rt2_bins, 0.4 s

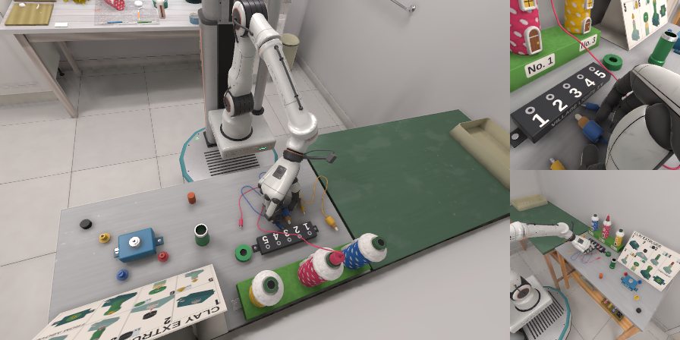R 627 -16 -2, 39 15 -91, 36 -93 0, 22, tips 24 36 155, 24 97 156, 9 62 106, -14 57 94, -30 56 85. Base. Camera 860 -307 698, -50 30 -81, 34 93 13

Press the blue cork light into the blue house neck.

0 127 128 128 128 128 128 226 128 132 128 128 123 128 128 128 128 128 128 128 128 128 128 128 128 128
